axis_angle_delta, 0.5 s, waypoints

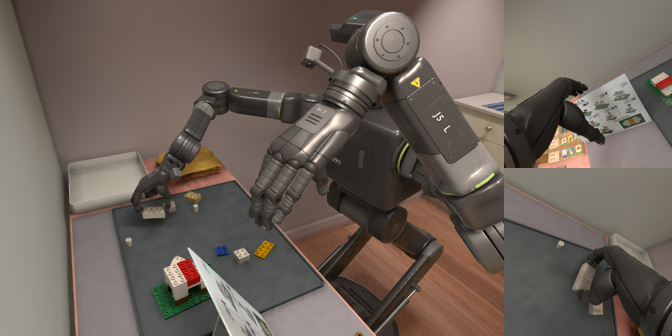R 580 -285 61, 0 0 -100, 90 -44 0, 58, tips 15 11 124, 24 84 125, 6 84 125, -10 42 57, -21 41 51. L 524 257 397, 0 0 -100, -100 0 0, 96, tips 15 12 123, 21 -106 124, 4 -106 125, -13 -107 122, -28 -104 102. Base. Camera 782 546 656, -48 -73 -48, -84 54 2

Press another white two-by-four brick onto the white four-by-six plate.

right position: -0.4 5.1 3.0; rotation: 0.02 0.00 1.00 23.1; gripper: 4.3; thumb: 0.2 3.3 -0.7; index: -0.1 -1.8 -0.2; middle: -0.1 -1.7 -0.4; ring: -0.1 0.1 -0.1; little: 0.0 0.1 -0.1
left position: 0.0 0.0 0.0; rotation: -0.64 0.75 0.14 0.1
base: 0.0 0.0 0.0
